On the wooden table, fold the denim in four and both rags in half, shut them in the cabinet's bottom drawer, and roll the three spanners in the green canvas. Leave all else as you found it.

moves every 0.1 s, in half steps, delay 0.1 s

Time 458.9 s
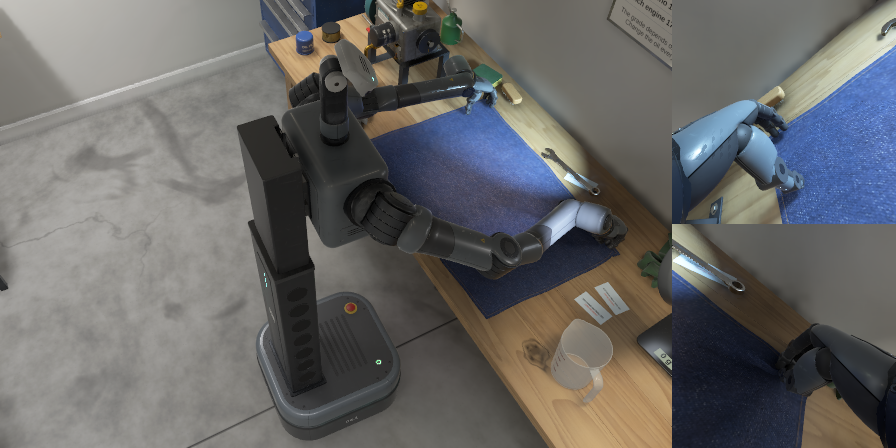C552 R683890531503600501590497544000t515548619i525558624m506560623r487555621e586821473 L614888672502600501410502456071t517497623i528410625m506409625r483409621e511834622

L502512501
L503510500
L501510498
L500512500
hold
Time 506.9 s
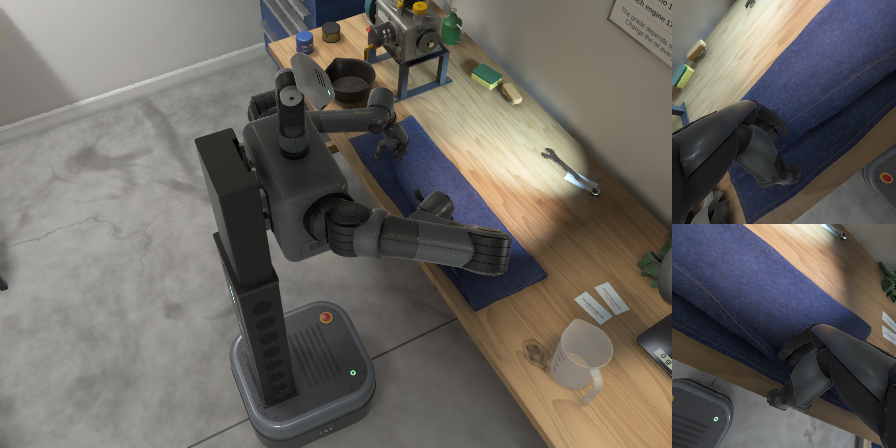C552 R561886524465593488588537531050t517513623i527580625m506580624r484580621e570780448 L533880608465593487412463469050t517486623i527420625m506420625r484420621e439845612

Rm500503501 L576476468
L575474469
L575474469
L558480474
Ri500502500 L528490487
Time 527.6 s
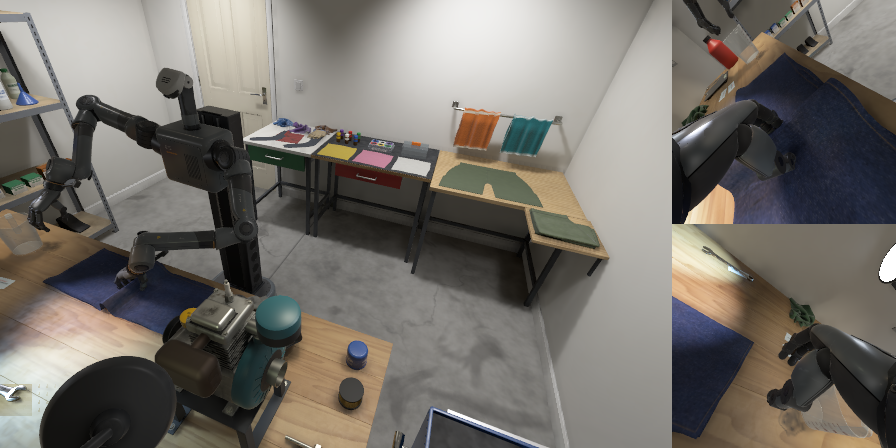C534 R239691507500600501453501412050t517513623i527580625m506580624r484580621e239609612 L326732468499600500593501464035t517472622i526422625m506420624r484412621e425684501

Lt500523500i501485499m500488500
Lt500517499i501488499m500492500r500498500
Lt500511499i501491499m500494500r500499500
Lt500505499i500496499m500497500r500500499
Lt500494501i500504501m500501501r501506500
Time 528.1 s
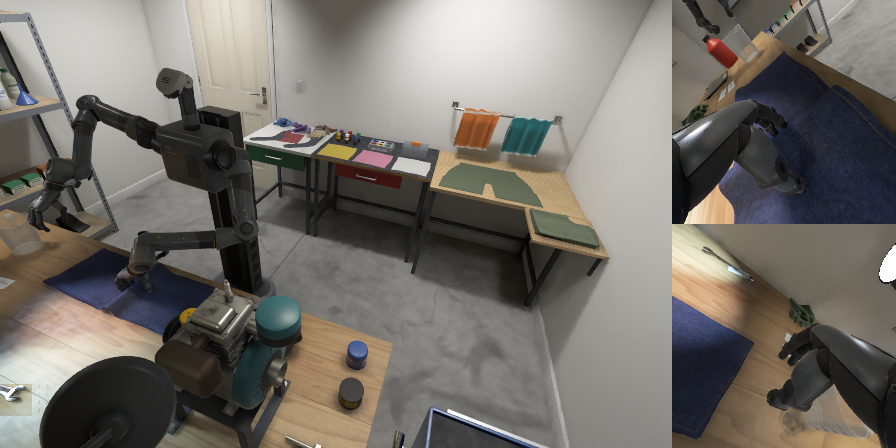C534 R239691507500600501453501412050t517513623i527580625m506580624r484580621e239609611 L327733468499600499593501464081t517503623i528403624m506408624r483408621e425684501

L500510500t500482501i499512502m500505501
Lt501473500i499516501m500507500
L502512500t501476499i499515500m500507500
Lt502477497i499515499m500507499r500503500
Lt501487498i499512499m500508500r501508500
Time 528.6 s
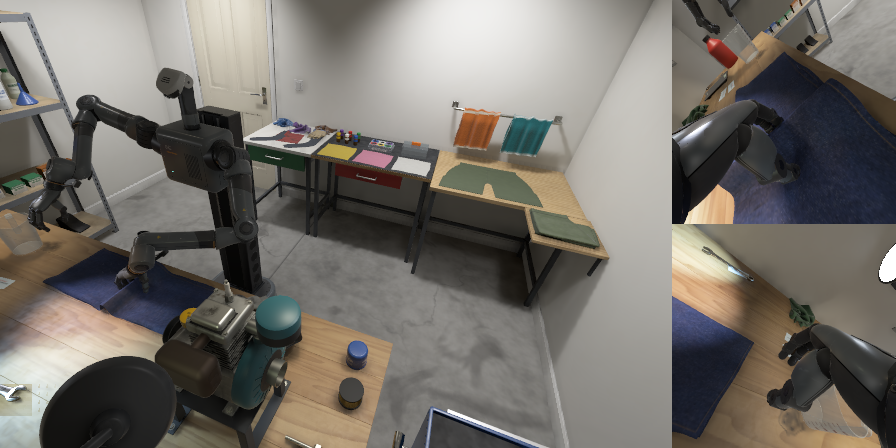C534 R239691507500600501453501412050t517513623i527580625m506580624r484580621e239609612 L326733468499600499593500464050t517481624i527415625m506415624r484413621e425684501

L504512499t500496499i499509499m500505500r501506500
Lt499509501i500502500m500499501r500501500
Lt499519502i500495501m500493501r499494500
Lt499520502i501493501m500492501r499493500
Lt500520500i501492500m500492500
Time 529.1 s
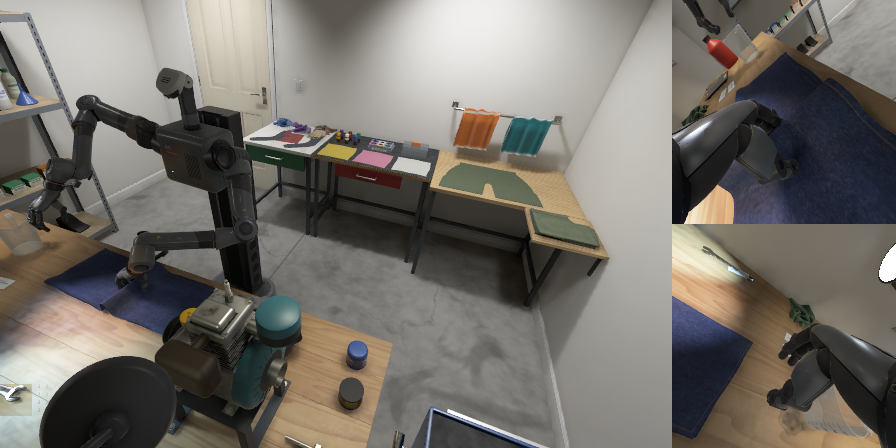C534 R239691507500600501453501412050t517513623i527580625m506580624r484580621e239609612 L326733468499600500593501464047t517481623i527418625m506418624r484416621e425684501

Lt500516499m500494500
Lt500512499i501495500m500495501
Lt500508499m500496501
Lt500499500i500496500
Lt500496501i500499500m500499501r500502500
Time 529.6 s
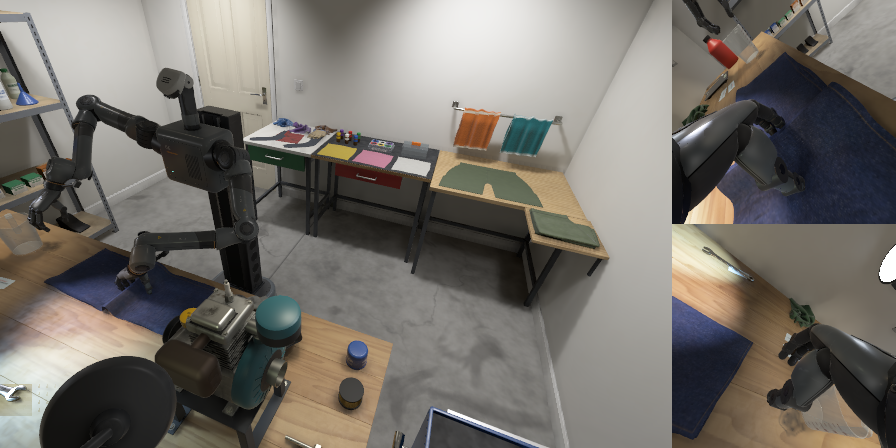C534 R239691507500600501453501412050t517513623i527580625m506580624r484580621e239609611 L327733468499600500593501464072t517501623i527412625m506412624r484413621e425684501

Lt500488501i500505500m500502500r500505500
Lt501482501i499509500m500505500
Lt501481500i499511500m500505500r500504500
Lt501486500m500505500r500504500
Lt501492499m500505500r501506500
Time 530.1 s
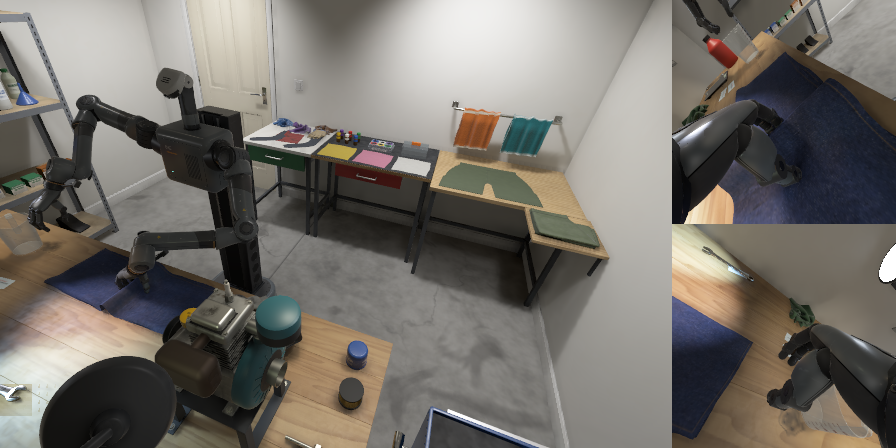C534 R239691507500600501453501412050t517513623i527580625m506580624r484580621e239609612 L326733468499600499593500464050t517484624i527418625m506417624r484418621e425684501

Lt500497499i499507499m500505500r501508500
Lm500505500r501507500
Lt500500499r500505500
Li500505500r500504500
Lm500502500
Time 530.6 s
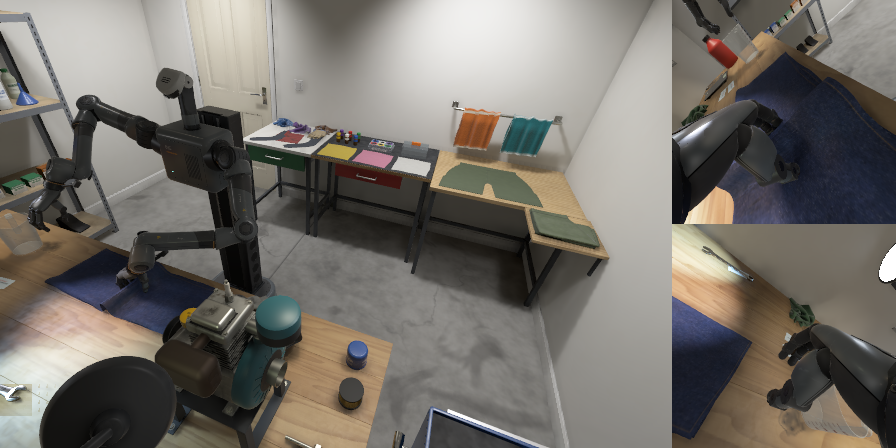C534 R239691507500600501453501412050t517513623i527580625m506580624r484580621e239609612 L326733468499600499593501464044t517483623i526422624m506423624r485427621e425684501

Lt500501501i500503501
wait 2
Lt500503500i500500501m500498501r500497500
Lt500507500i500495500m500493501r499490500
L506512499t500509500i501492500m500490501r499487500
Lt500508500i501492499m500490500r499488500
L502510502t500507500i501492500m500491500
